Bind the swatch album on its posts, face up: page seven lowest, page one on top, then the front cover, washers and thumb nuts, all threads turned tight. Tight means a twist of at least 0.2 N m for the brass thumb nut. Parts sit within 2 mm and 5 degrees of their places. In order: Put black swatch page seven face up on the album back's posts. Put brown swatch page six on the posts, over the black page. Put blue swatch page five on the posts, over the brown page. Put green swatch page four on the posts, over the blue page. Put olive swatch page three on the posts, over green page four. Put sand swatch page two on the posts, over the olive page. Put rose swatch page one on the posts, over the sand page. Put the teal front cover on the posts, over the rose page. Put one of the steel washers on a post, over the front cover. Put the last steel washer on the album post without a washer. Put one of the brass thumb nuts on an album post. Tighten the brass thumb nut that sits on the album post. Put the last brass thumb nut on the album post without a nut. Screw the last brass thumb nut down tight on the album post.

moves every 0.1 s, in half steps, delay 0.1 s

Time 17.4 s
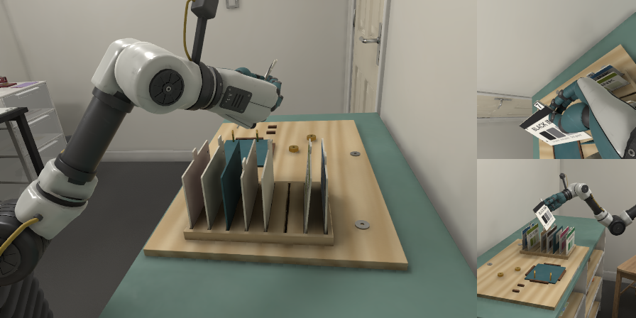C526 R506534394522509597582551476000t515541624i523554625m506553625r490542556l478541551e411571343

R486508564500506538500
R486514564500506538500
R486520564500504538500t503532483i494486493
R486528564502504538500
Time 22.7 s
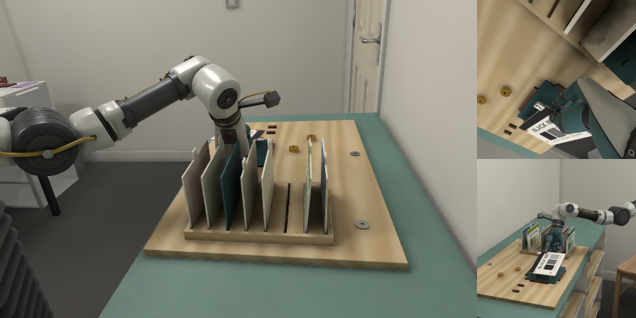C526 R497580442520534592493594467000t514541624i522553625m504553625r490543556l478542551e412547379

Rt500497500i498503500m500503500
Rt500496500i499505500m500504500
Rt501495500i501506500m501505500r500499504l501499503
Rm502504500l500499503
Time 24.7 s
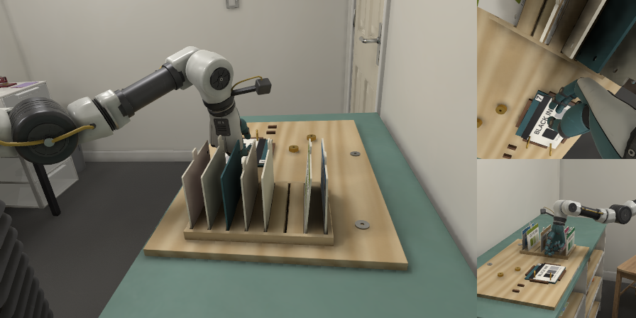C526 R496577438531550581484587453012t515534624i523560625m506561625r490541566l479539560e410544383

R497420481517492480500
R496434469511490474500
R496446457506488468500
R495452453503486465500
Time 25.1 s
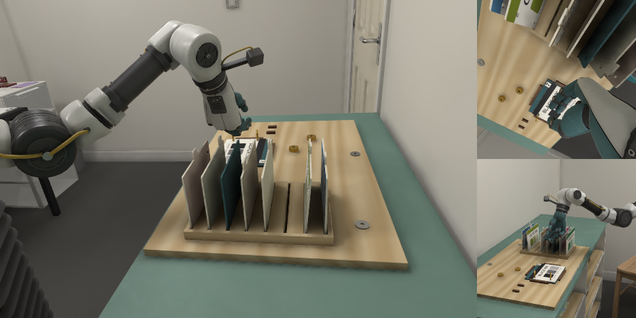C526 R496559434533534588501593463012t515534624i523560625m506561625r490541566l479539560e408553380

R495456450500484465500
R497456449500484465500
R498454450499484463500
R498456450499484463500
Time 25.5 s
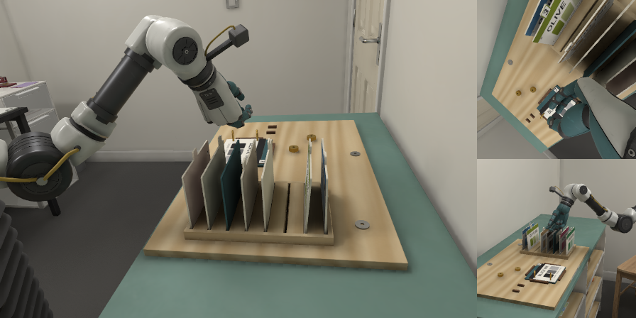C526 R496551425531527591525590465012t515534624i523560625m506561625r490541566l479539560e407559376

R497456449500484465500
R497456449500486465500
R497458449500486465500
R495464447499486463500
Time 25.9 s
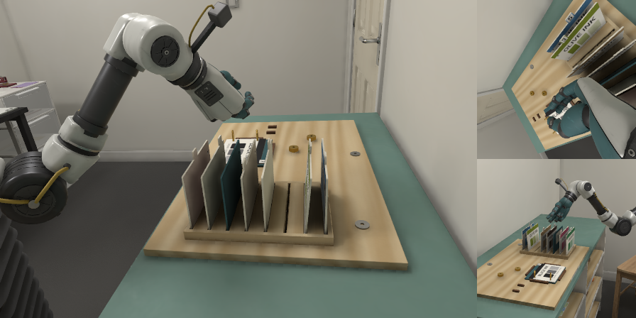C526 R496541413526519595554579470012t515534624i523560625m506561625r490541566l479539560e408566366

R496476442500488462500
R496490436500490462500
R495502432500492462500
R493508430500494462500
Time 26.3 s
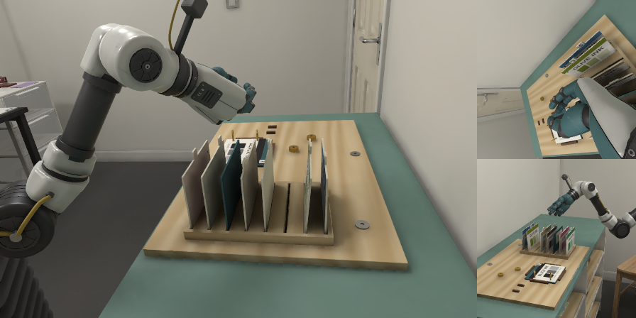C526 R495537401523513597573563474012t515534624i523560625m506561625r490541566l479539560e407572355

R492512429499494463500
R492514426499494460500
R494514427499494460500
R494514427500494462500
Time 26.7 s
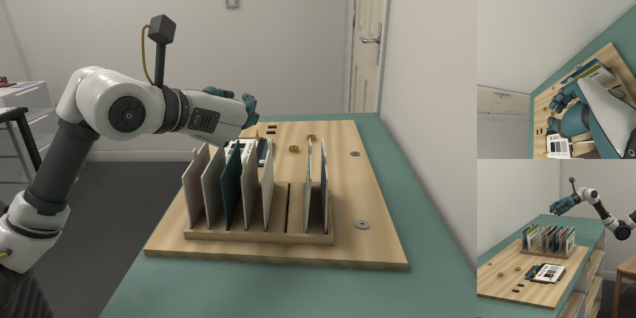C526 R494540384521507598590538478012t515534624i523560625m506561625r490541566l479539560e400582327

R492512429500494462500
R492514429500496462500
R493526439499496466500
R494542449500496473500
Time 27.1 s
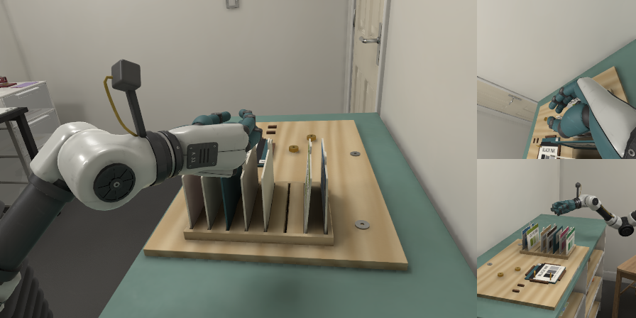C526 R493544369518502598598512482012t515534624i523560625m506561625r490541566l479539560e391580303

R496566469501498483500
R497584484502498490500
R496596496
R496590498
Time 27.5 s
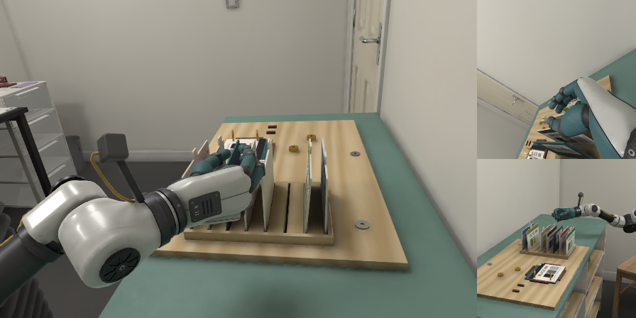C526 R493557363516500599599501484012t515534624i523560625m506561625r490541566l479539560e386580297

R496570501
R496548501
R496520501
R497504503
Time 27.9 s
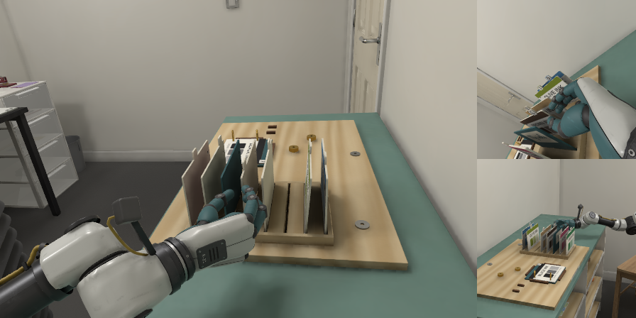C526 R492573363516499599599501484012t515534624i523560625m506561625r490541566l479539560e382583298

hold
hold
R501494510499502499500
R503494519
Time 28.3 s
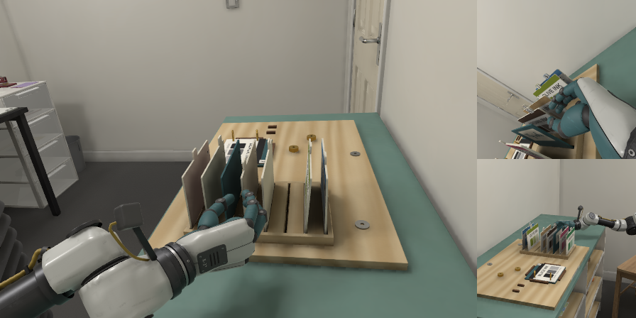C526 R492574363516500599599501484012t515534624i523560625m506561625r490541566l479539560e382583298

R504494529499500499500
R506496533
R503496530
R502494523
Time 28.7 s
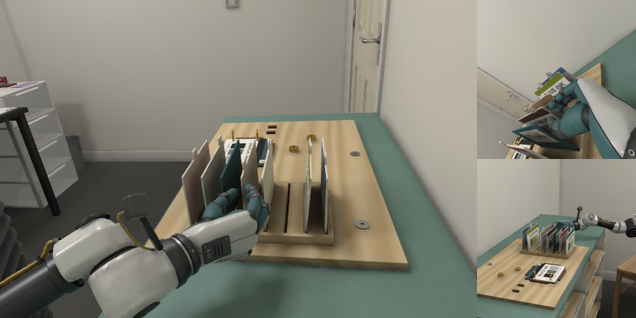C526 R494574368517500599599500483012t515534624i523560625m506561625r490541566l479539560e383586304

R498496513
hold
hold
Rt500504500i500495500m500495500
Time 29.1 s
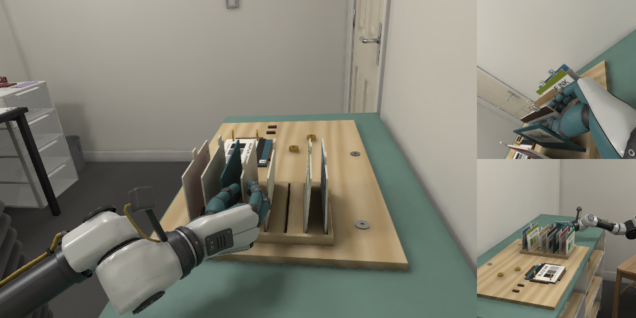C526 R494574371517500599599500483012t515534624i523560625m506561625r490541566l479539560e384587308

hold
Rt500504500i500494500m500495500
Rt500504500i500494500m500495500
Rm500495500
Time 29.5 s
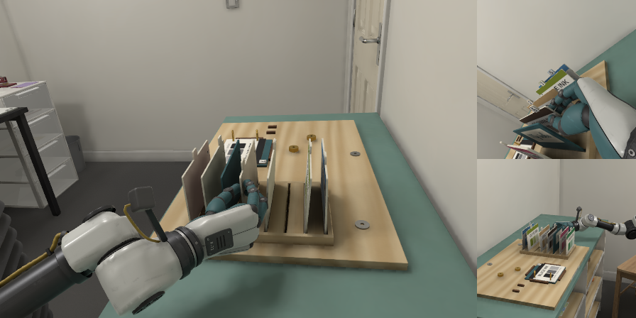C526 R494574371517500599599500483002t515538624i524555626m506555626r490541566l479539560e384587308

Rt500504499i499497499m500497499
Rt502518493i498492496m500493495r500500498l500500498
Rt504530485i496486493m499487491r500500497
R497494500t505532483i496484492m499486491r500500497l501500497
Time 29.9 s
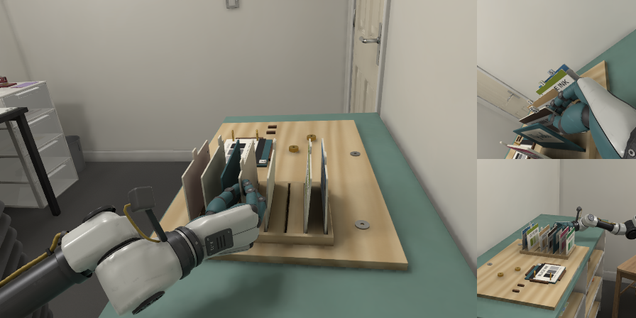C526 R494574371517500599599500483000t515539624i523552625m506553625r490541565l479539558e384587308

R497488500t505532483i496483492m499485491r500500497
R497478500t505531484r500500497l501501498
R499456501r500500497l500500498
R500434500t504532483i493485493r500500497l500500498
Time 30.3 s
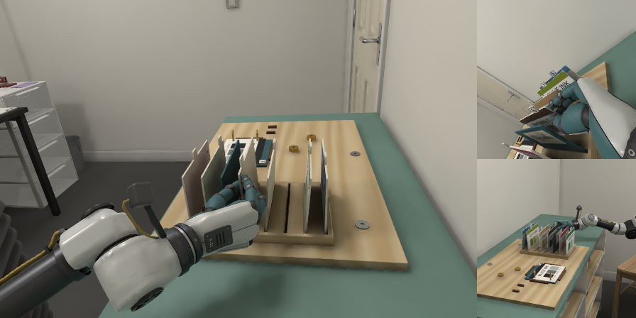C526 R494571371517501599599500483000t516540624i527551625m505552624r490541561l479540555e384587307

R499414501
R497398503r500501497l500501498
R497388503i495483492l500501498
R497388503
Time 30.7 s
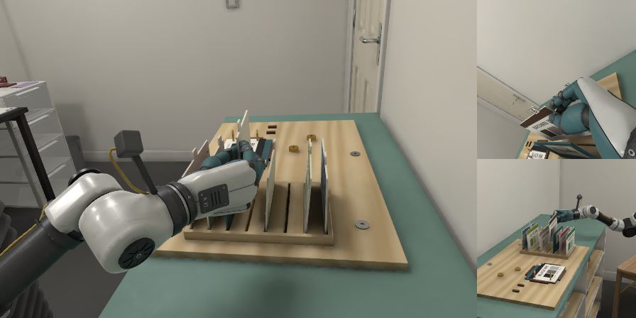C526 R494553371517501599599500483000t515541623i524552626m505552624r490541558l479540553e388584307

R498398510501500504500i496482491m500486492r499501499l500501499
R499414520501502510500
R498444537501504518500
R498472548500504527500m502486492r500501499l500501499
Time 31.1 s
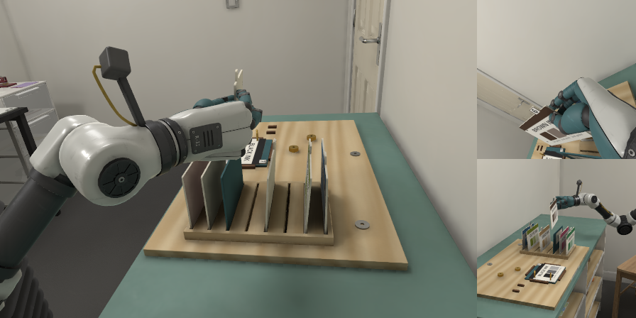C526 R495533374518502598598507482000t514541623i524552626m502552624r490542557l478541552e398580313

R497490557501504534500
R498498561501506537500
R498502564501506540500
R500504565501506540500
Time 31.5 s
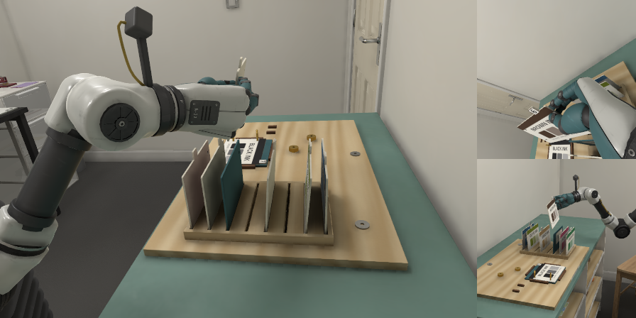C526 R495533386521506598592532478000t515541623i524552625m507553625r490543556l478542551e403579333

R500502562500506538500
R500504562500506538500
R500502562500506538500
R500504562500506538500
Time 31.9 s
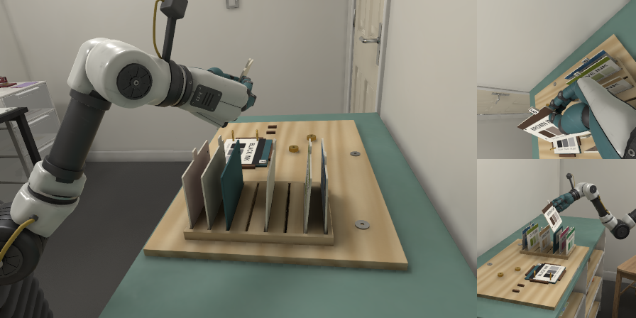C526 R496535398522511597581554475000t515541623i524552625m507553625r490543556l478542551e406575348

R500510562501506537500
R500518562502506538500
R500526562501506540500
R500532562500506538500
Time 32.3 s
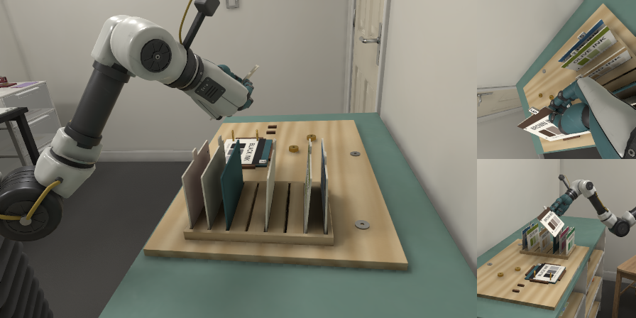C526 R496539412522517596558577473000t515541623i524552625m507553625r490543556l478542551e409565366

R500536562501506537500
R500536562502506538500
R501534561500506538500
R501536561500506538500
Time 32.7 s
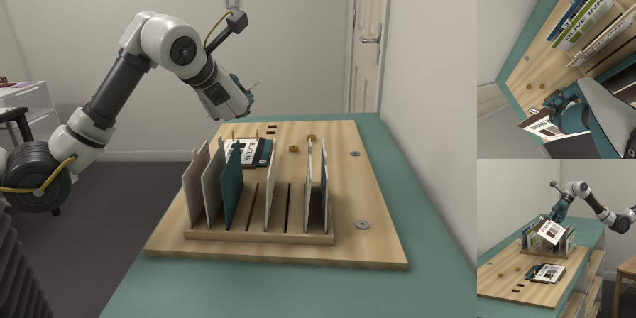C526 R497548425521523595534589471000t515541623i524552625m507553625r490543556l478542551e410558373

R500538562500506538500
R500538559501506537500
R500536557503504536500
R500540551501504531500
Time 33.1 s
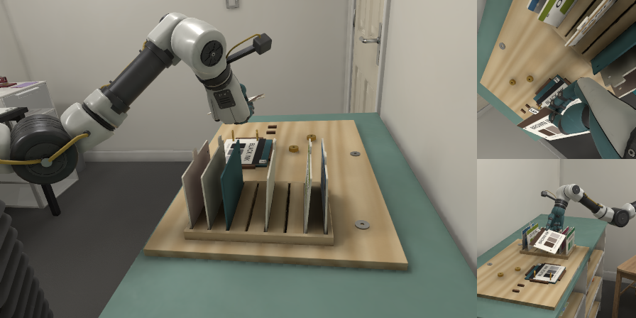C526 R497557437518527595508595471000t515541623i524552625m507553625r490543556l478542551e413547377

R500546535502504523500
R498554521501502513500
R497556508500502506500
R497552503
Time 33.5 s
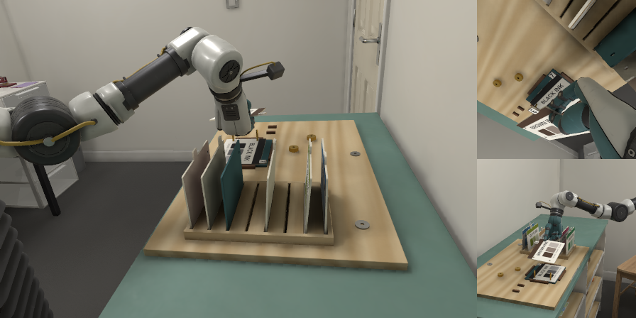C526 R498568443516529594496596471000t515541623i524552625m507553625r490543556l478542551e414543378

R496542498
R496526498
R497510500
hold
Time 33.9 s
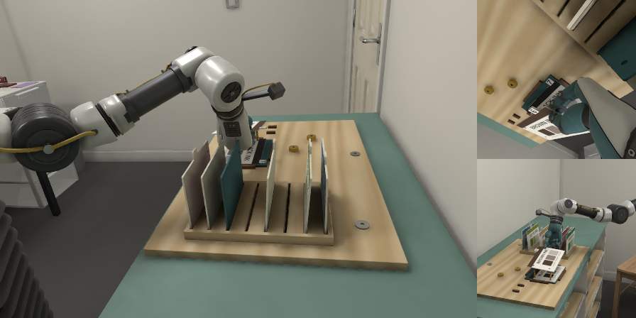C526 R498575443516529594496596471000t515541623i524552625m507553625r490543556l478542551e414545378

hold
hold
R494502500500500506500
R492508497500500508500
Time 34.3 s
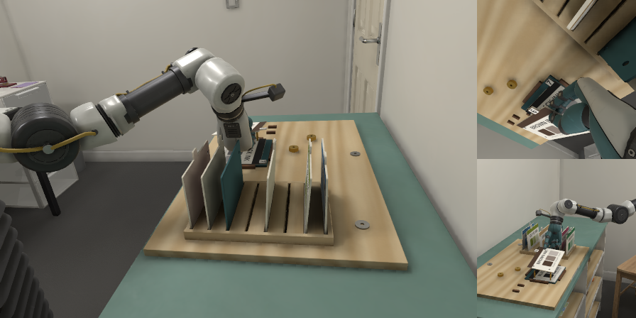C526 R498576443516529594494596471000t515541623i524552625m507553625r490543556l478542551e414545378

R493512495501500510500
R493512495501500507500t506531483
R494512500
R493514501
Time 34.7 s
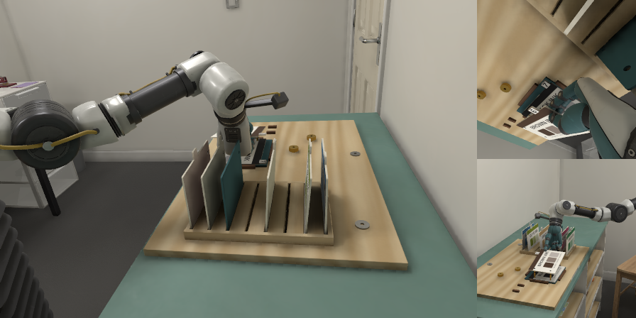C526 R497578442514530594490595472000t516541623i524552625m507553625r490543556l478542551e415544377

R494512503
R496510501
R497504500499500501500
R497498500
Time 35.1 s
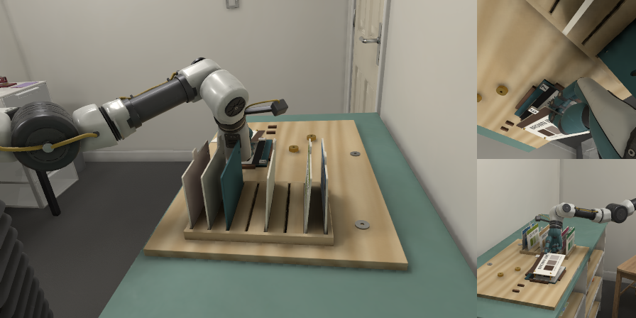C526 R497582442514530594489595471000t516541623i524552625m507553625r490543556l478542551e415544377

hold
hold
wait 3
R494496500
hold
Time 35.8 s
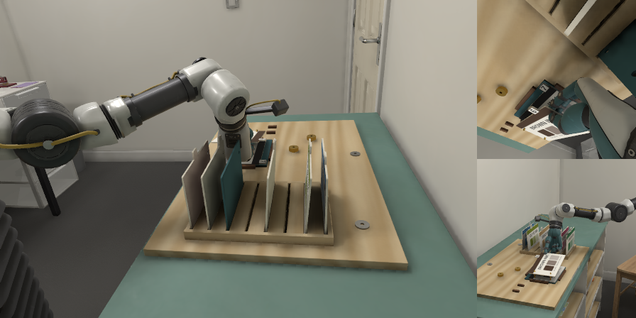C526 R497582442514530594489595471000t516541623i524552625m507553625r490543556l478542551e415543377

hold
hold
Rt502516493i497491496m499492496
Rt500499500i500499500m500499500
Rt500498500i500502500m500502500
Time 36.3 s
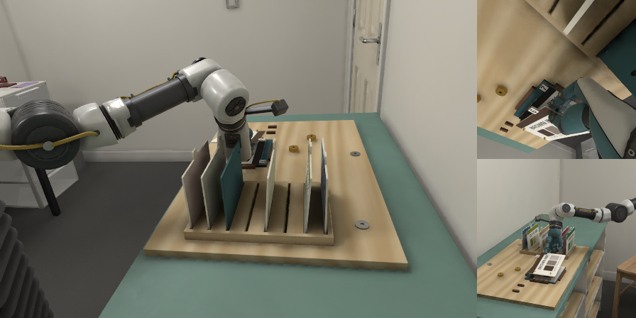C526 R497582442514530594489595471000t516539624i524552626m507553625r490543556l478542551e415544377

Rt500497500i500504500m500504500
Rt500495500i501511501m500506500r500499502l500499501
Ri500507500m499506500r500497503l501498505
Rt500498501m499503500r500498506l500499503
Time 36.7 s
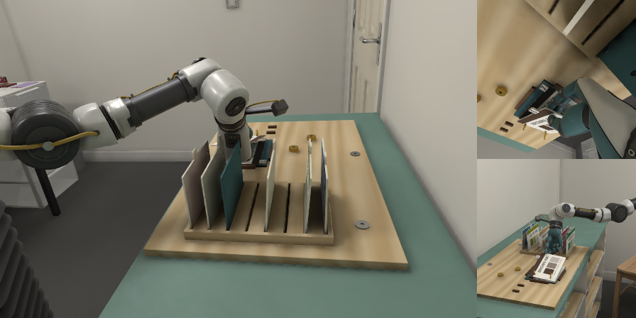C526 R497582442514530594489595471010t515535624i525560626m507559626r490542557l478542552e415544377

Rr500499504l501498505
R496498498499502499500i499499500l500500503
R496500498497502500500r500500502
R494504500491504502500r500500502l500500502
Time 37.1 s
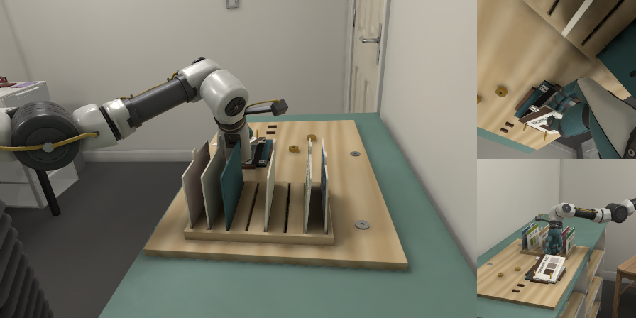C526 R497582442515531594489595470012t515534625i524560626m506561626r490540562l478540557e415544377

R494506500486508502500r500500502
R492514497480512505500r500500502
R492518494477516505500r500500502
R493512490477514505500t500499500r500500502l501499501
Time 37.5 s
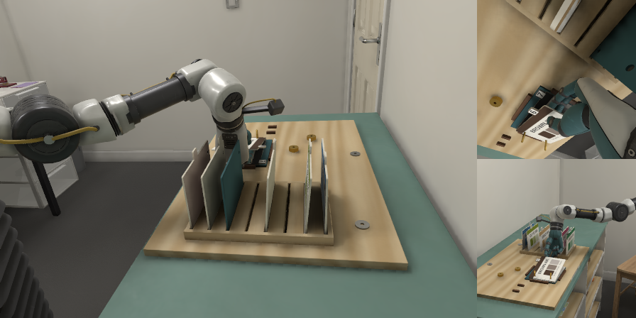C526 R496586441521544587483590459012t515534625i524560626m506561626r490540565l478540559e414541380

R491508484481510503500
R494492481490506501500
R492476485
R496450496504502499500
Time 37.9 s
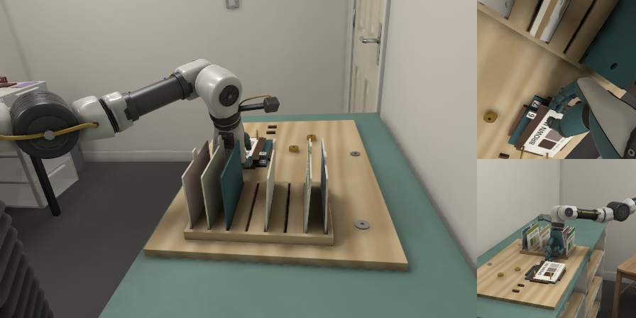C526 R496586438525551582479586453013t515533625i524560626m506561626r490540566l479539560e413541381

R497426506509500498500
R500410508513498494500
R501406501517498490500
R505416485515496484500
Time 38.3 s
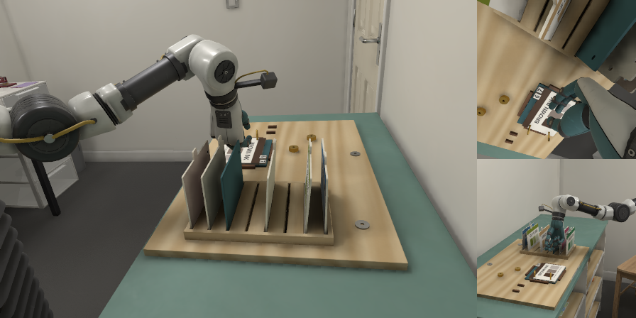C526 R496571439526544586482590459013t515533625i524560626m506561626r490540566l479539560e413542381

R510430469511492476500
R516442458507488469500
R519452453503486465500
R522456447500488462500
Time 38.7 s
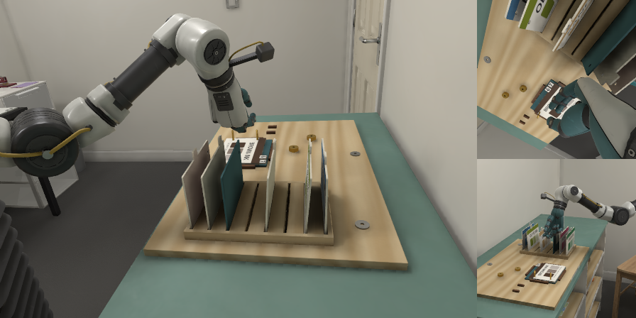C526 R499557432527533590501594465013t515533625i524560626m506561626r490540566l479539560e413547378

R522458447500488462500
R522456447500488462500
R522456447500486462500
R522458447499486463500
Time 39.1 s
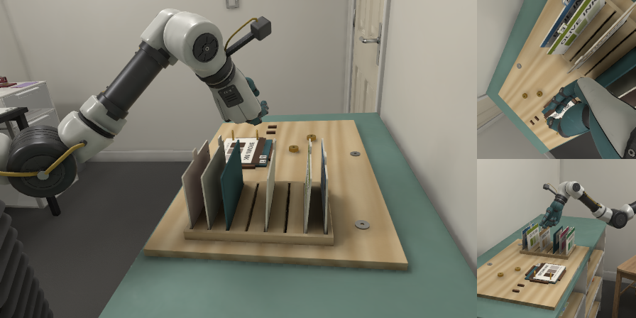C526 R505548421527525593530590467013t515533625i524560626m506561626r490540566l479539560e414553372

R522458447499488463500
R522458447500488462500
R522458444500488462500
R523468442500488462500
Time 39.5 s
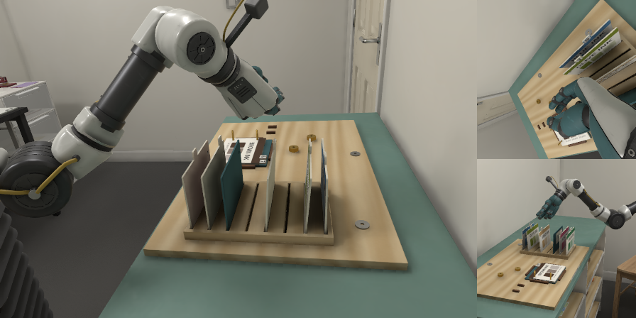C526 R510540409524519595556578471013t515533625i524560626m506561626r490540566l479539560e416557363

R521480437500490462500
R522496432500492462500
R520502427500494462500
R522510423500494462500
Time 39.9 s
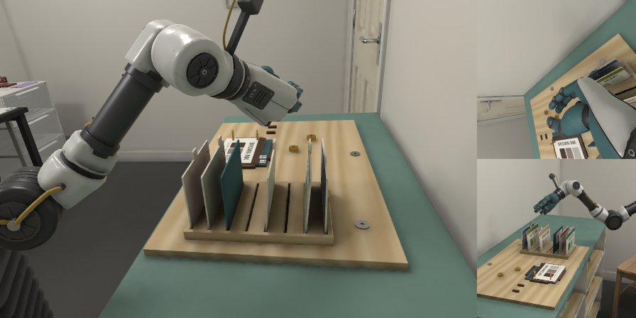C526 R516538394521512597579557476013t515533625i524560626m506561626r490540566l479539560e417563346

R522514420499494460500
R522514420499494460500
R521514422500494462500
R521514422500494462500
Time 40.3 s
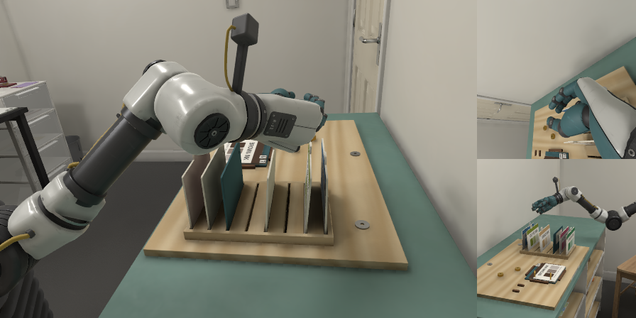C526 R520540379520507598591535479013t515533625i524560626m506561626r490540566l479539560e415566333

R521512425500494462500
R520520427499496463500
R517530436500496467500
R512552454500498476500
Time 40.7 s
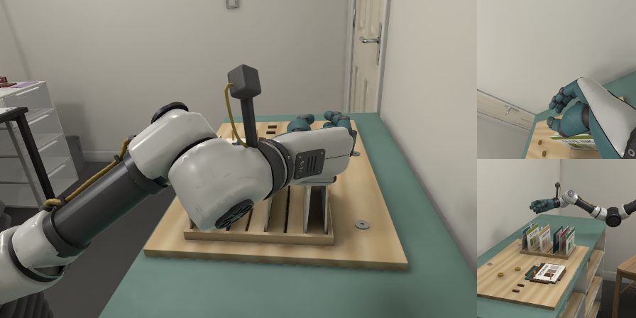C526 R525545363517502599598510483013t515533625i524560626m506561626r490540566l479539560e414565318

R504574472499498484500
R498592489
R496596498500500497500
R494584503
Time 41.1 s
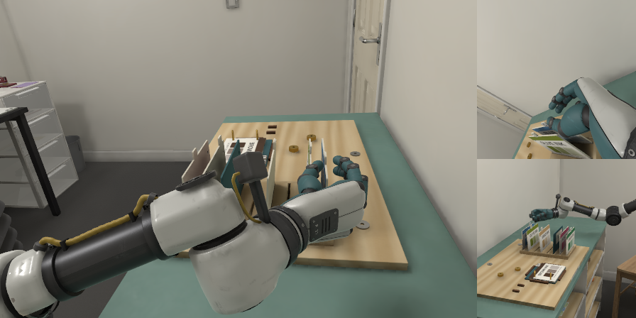C526 R527564357516500599599501484013t515533625i524560626m506561626r490540566l479539560e413565314

R494560503
R494532503
hold
hold
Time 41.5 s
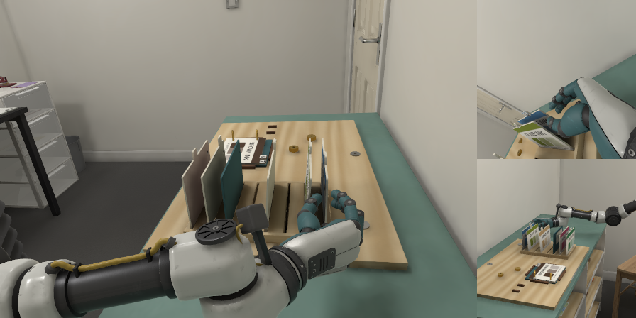C526 R526573358516500599599500484013t515533625i524560626m506561626r490540566l479539560e414564315

hold
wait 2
R497496503
hold
hold
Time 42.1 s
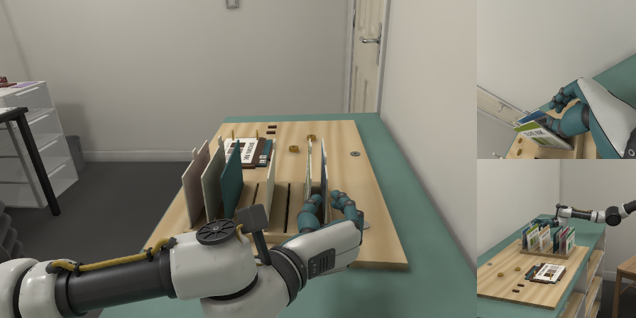C526 R526573358516500599599500484013t515533625i524560626m506561626r490540566l479539560e414564316

hold
R498494510
R499494520
R500496530
R501496531
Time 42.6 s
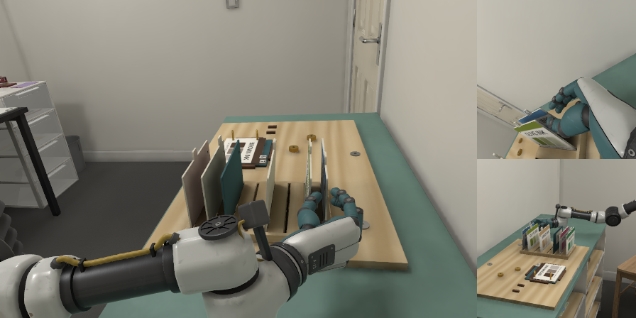C526 R527573361516500599599500484013t515533625i524560626m506561626r490540566l479539560e414564318

R501494528
R500494521
R497496511
R496496504
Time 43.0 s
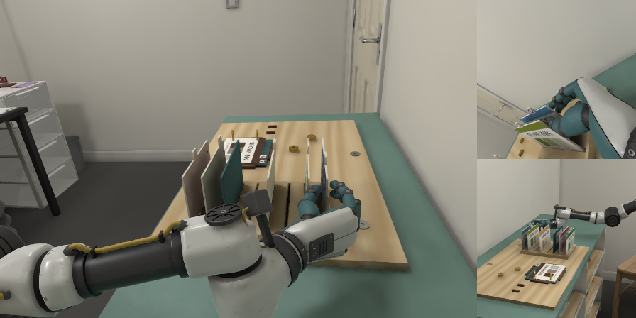C526 R528573365516500599599500484013t515533625i524560626m506561626r490540566l479539560e415564321

hold
Rt500506500i500495500m500495500
hold
Rt500506500i500494500m500494500
Rt500506500i500494500m500494500
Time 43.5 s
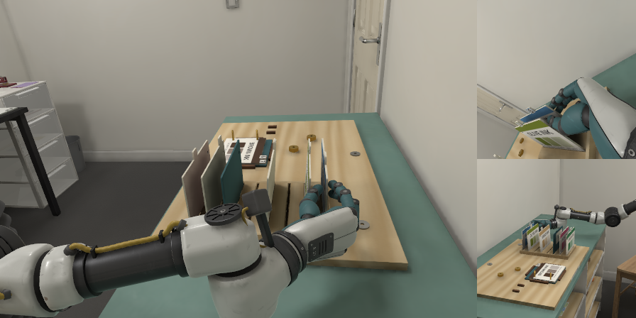C526 R528574365516500599599500484003t515538625i524556626m506557626r490540566l479539560e415564321

R496494501t500503499i500497499m500499499
R496486501t501514494i498494496m499495496r500501499l500500499
R497476500t503527487i497489494m499489493r500500497l500500497
R497454500t505534482i496484492m499485491l501500497
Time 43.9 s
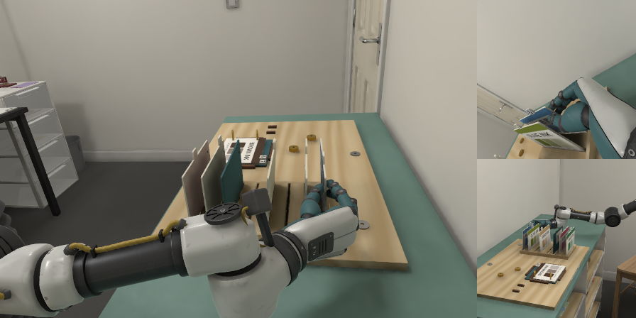C526 R528572365516500599599500484000t515540624i523554625m506554625r490540565l479539559e415565321

R497434500t505532483r500500497
R497412500i496483492r500500497l501501497
R497398500m502486493r500500497
R497386503t505531483r500500497l500500498
